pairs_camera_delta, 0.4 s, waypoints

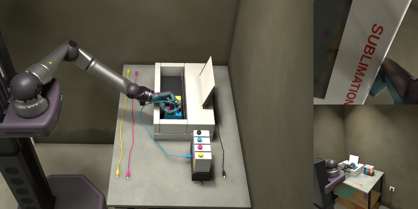R 96 36 1753, 58 74 -34, 82 -52 25, 0, tips 15 36 105, 19 57 107, 6 45 62, -10 43 56, -22 42 51. Base. Camera 1448, 0 -69 -73

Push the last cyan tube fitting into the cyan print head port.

position x=-4 y=+2 z=+3 rotation rx=+0.4 ry=+0.6 rz=-0.5 thumb thumb_x=+6 thumb_y=+23 thumb_z=-15 index index_x=+5 index_y=-22 index_z=-16 middle middle_x=+0 middle_y=+0 middle_z=+0 ring ring_x=+0 ring_y=+0 ring_z=+0 little little_x=+0 little_y=+0 little_z=+0 | base forward=+0 left=+0 turn_left=+0.0
